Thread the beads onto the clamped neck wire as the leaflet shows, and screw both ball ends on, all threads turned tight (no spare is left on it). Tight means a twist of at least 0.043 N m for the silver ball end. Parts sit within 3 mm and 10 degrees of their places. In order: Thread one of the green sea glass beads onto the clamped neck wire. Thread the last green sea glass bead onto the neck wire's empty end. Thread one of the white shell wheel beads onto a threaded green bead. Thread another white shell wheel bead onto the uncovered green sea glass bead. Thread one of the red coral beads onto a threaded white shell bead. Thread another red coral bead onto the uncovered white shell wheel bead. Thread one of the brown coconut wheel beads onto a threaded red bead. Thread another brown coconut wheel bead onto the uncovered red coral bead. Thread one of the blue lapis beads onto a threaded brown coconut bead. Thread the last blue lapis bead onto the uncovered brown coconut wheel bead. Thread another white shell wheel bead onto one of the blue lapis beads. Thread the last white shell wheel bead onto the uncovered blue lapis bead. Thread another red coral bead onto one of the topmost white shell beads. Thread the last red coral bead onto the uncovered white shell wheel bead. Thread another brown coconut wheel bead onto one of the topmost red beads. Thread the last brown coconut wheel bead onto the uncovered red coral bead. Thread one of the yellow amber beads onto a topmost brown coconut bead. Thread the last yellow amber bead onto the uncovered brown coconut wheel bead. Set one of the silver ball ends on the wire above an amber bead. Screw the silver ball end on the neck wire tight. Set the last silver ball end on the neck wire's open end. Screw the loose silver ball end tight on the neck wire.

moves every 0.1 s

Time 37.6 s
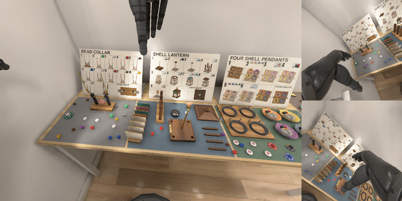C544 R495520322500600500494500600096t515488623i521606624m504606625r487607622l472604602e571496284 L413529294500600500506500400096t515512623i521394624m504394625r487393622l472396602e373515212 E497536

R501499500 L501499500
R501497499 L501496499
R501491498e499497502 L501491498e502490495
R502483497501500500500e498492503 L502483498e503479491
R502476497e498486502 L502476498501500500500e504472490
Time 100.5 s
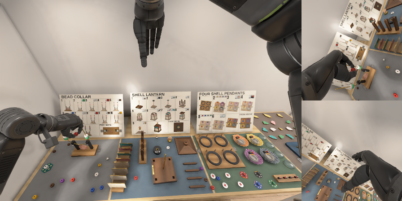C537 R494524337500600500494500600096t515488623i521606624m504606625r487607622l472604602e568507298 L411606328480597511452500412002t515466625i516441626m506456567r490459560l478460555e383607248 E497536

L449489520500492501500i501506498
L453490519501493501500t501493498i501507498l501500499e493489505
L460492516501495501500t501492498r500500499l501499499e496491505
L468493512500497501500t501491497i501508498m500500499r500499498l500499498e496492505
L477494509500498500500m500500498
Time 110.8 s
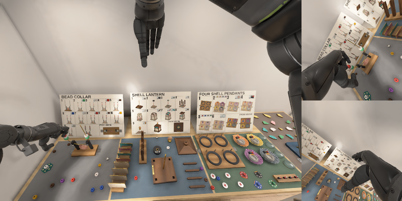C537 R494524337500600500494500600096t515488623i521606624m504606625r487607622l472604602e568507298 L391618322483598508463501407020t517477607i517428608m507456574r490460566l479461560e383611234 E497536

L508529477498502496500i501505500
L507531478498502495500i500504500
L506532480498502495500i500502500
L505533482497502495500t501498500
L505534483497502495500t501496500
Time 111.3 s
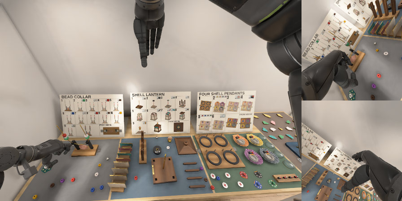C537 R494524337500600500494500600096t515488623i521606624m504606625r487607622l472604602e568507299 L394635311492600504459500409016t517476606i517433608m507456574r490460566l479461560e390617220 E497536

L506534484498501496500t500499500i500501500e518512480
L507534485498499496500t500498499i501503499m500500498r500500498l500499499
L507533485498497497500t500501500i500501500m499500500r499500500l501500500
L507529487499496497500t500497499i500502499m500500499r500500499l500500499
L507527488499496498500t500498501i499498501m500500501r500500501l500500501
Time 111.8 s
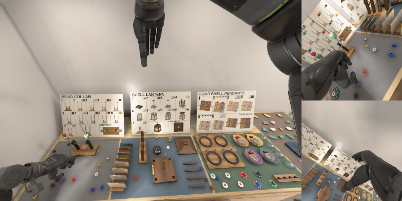C537 R494524337500600500494500600096t515488623i521606624m504606625r487607622l472604602e568507299 L397652304498600501462500407013t517474606i518435607m506456573r490460565l479461559e399622210 E497536

L507523490499497498500
L506520491499497499500
L505515493500497499500
L504511495
L502508498500499500500
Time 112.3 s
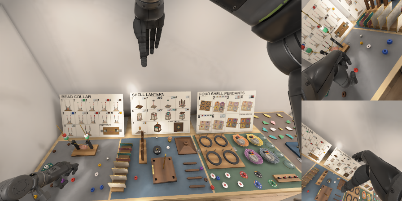C537 R494524337500600500494500600096t515488623i521606624m504606625r487607622l472604602e567507299 L400661300500600500466500406013t517472607i517433608m506456574r490460566l478461560e405624204 E497536

L501507500
L500505502
L500503503
hold
hold
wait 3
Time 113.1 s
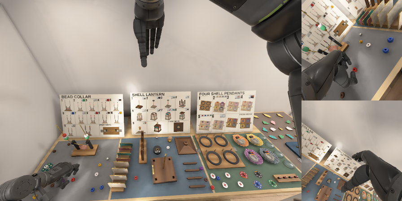C537 R494524337500600500494500600096t515488623i521606624m504606625r487607622l472604602e567507299 L399663301500600500467500406013t517472607i517433608m506456574r490460566l478461560e406625205 E497536

L500499501
hold
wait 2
L501505500
L501510500
L501514500
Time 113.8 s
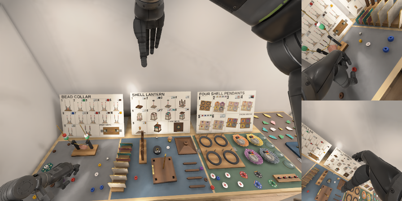C537 R494524337500600500494500600096t515488623i521606624m504606625r487607622l472604602e567507299 L399665301500600500467500406013t517472607i517433608m506456574r490460566l478461560e406625205 E497536

L501514500
L501510500
L501505500
hold
L501501500
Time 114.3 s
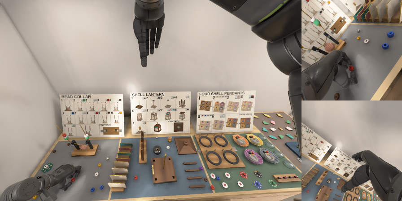C537 R494524337500600500494500600096t515488623i521606624m504606625r487607622l472604602e567507299 L399670301500600500467500406012t517472607i517434608m506456574r490460566l478461560e407626205 E497536

hold
hold
Lt501495500i501505500
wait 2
Li500505500
hold
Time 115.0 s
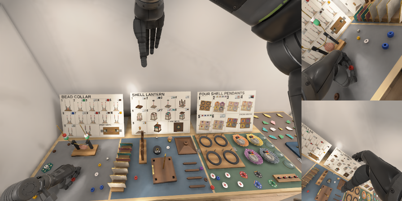C537 R494524337500600500494500600096t515488623i521606624m504606625r487607622l472604602e567507299 L399670301500600500467500406006t518468607i518439608m506456574r490460566l478461560e407626205 E497536

Lt500502500i500501500
Lt500500499i500501499m500500499r500500499l501500499
Lt500498498i500502498m500500497r500500497l501500497
L500497499t500496498i500504499
L501490500m500500497r500500497e500500501
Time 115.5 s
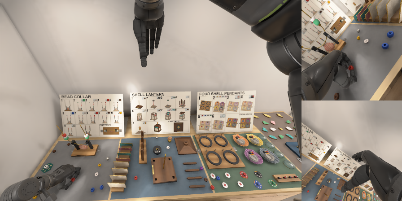C537 R494524337500600500494500600096t515488623i521606624m504606625r487607622l472604602e567507299 L399669301500600500467500406004t518468605i518440607m507456571r490460563l479461557e407626204 E497536

L501478503m500500497r500500497l500500498e497499504
L503467507i501504498m500500497l500500498
L505458513500501500500t500497499m500500497r500500497l500500498
L507453519500502500500i501505498m500500497l500499498
L508449522500502500500
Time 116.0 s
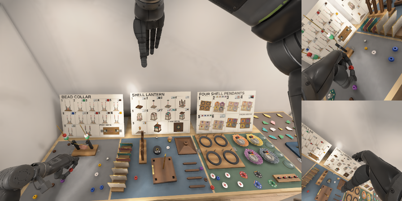C537 R494524337500600500494500600096t515488623i521606624m504606625r487607622l472604602e568507299 L401653306500600501466500406004t518467606i518440608m507456567r490460560l479460555e402624211 E497536

L508449519499502500500m500500497r500499498l500499498
L507447516e480491534
L506446514
L506446515t500498499r499499499l500499499
L506447517
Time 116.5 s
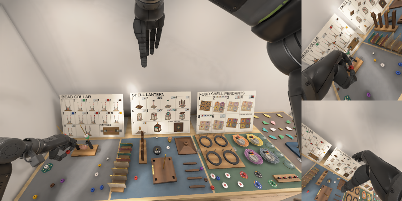C537 R494524337500600500494500600096t515488623i521606624m504606625r487607622l472604602e568507299 L404623315500600500464500407004t518467606i518440608m507456564r490459558l478459552e391619228 E497536

L507450523
L509456530
L510465536500501500500e494481550
L511476539
L511486536
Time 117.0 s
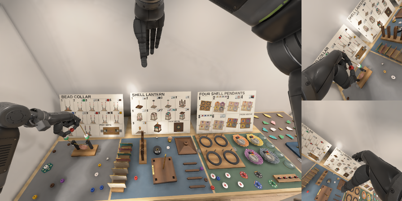C537 R494524337500600500494500600096t515488623i521606624m504606625r487607622l472604602e568507298 L408606332500600499463499407004t518467606i518440608m507456564r490459557l478458552e385608252 E497536

L509493530
L507499522
L505501514
L503500506501501500500
hold
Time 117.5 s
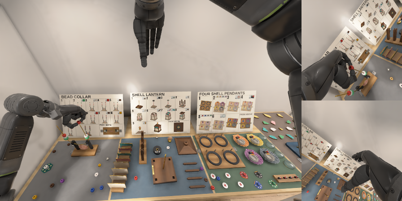C537 R494524337500600500494500600096t515488623i521606624m504606625r487607622l472604602e568507298 L410606340500600499463499407004t518467606i518440608m507456564r490459557l478458552e388606261 E497536

L501499500501500500500
hold
hold
L501501498
L501504498
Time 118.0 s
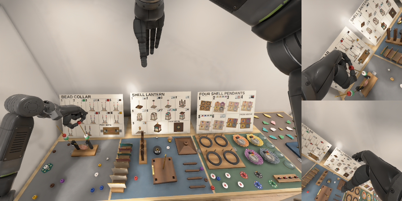C537 R494524337500600500494500600096t515488623i521606624m504606625r487607622l472604602e568507298 L410606340500600500463500407004t518467606i518440608m507456564r490459557l478458552e388606261 E497536

L501507498
L501508499
L501512499
L501515499
L501512499
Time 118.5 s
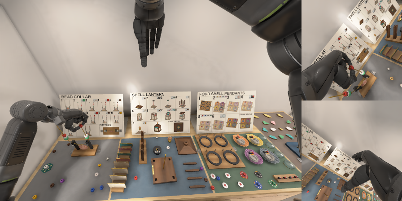C537 R494524337500600500494500600096t515488623i521606624m504606625r487607622l472604602e568507298 L410613340500600500463500407004t518467606i518441608m507456564r490459557l478458552e388609258 E497536

hold
hold
hold
hold
hold
L501498499
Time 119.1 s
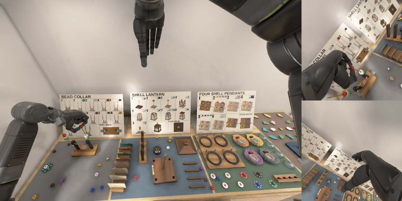C537 R494524337500600500494500600096t515488623i521606624m504606625r487607622l472604602e568507298 L410613340500600500463500407004t518467606i518441608m507456564r490459557l478458552e389609257 E497536

hold
hold
L502502499t500499500i501503499
L502506498t501500500i500501500
L501507498t500501500i500499500
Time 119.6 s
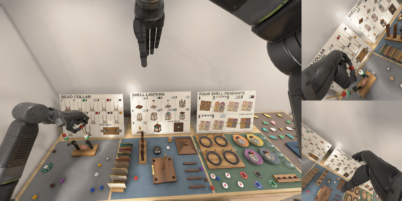C537 R494524337500600500494500600096t515488623i521606624m504606625r487607622l472604602e568507298 L410615340500600500463500407004t518468607i519440608m507456564r490459557l478458552e389610256 E497536

L501504499t500502500i500498500
Lt500503499i500498499
L501498499t500503500i500497500
L501490499t499504500i499495500m500500504r500500502l500500502
L501483499t499502500i499496500m500500506r500500504l501502505
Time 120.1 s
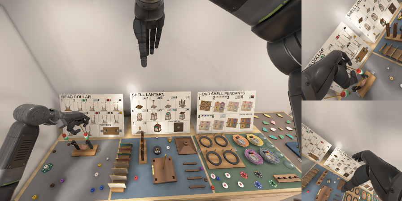C537 R494524337500600500494500600096t515488623i521606624m504606625r487607622l472604602e568507298 L410615340500600500463500407010t518472606i518436608m507456565r490459558l478458553e389610256 E497536

L501482499m500500506r500501503
L499485500m500500506r501502504l500500503
L491487500r500502503l500500502
L481487500500499501500r500501503
L467486500501498502500r500500502e491490499
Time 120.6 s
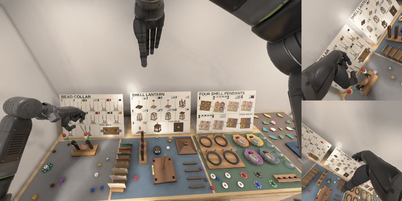C537 R494524337500600500494500600096t515488623i521606624m504606625r487607622l472604602e567507298 L406608340499600500463500407012t517473606i517434608m507456573r490461564l478460558e386606258 E497536

L457485500502498503500m500500501l500500501
L449489500502498504500r500499501
L445495499502498505500r500499501l500501501
L447508497502497506500r500499501
L451521496502496507500
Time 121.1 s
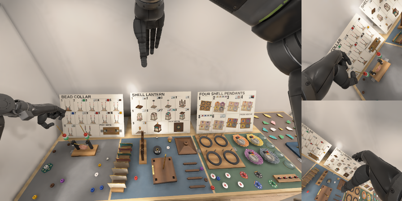C537 R494524337500600500494500600096t515488623i521606624m504606625r487607622l472604602e568507298 L381605340493600503467500406012t517473606i517434608m507456574r490460565l478461559e380600254 E497536

L458534496502495507500l501500500
L464542496502495506500
L472548495502494505500
L475551495501493505500
L478552496501493505500e512519488
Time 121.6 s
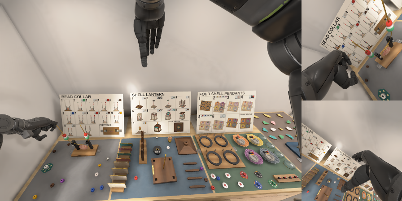C537 R494524337500600500494500600096t515488623i521606624m504606625r487607622l472604602e568507298 L363624339484599504475500403012t517473606i517434608m507456574r490460566l479461559e381606244 E497536

L479553497501493504500
L482552497501493503500
L483549497501493503500
L486543497500493503500
L488534498500495502500
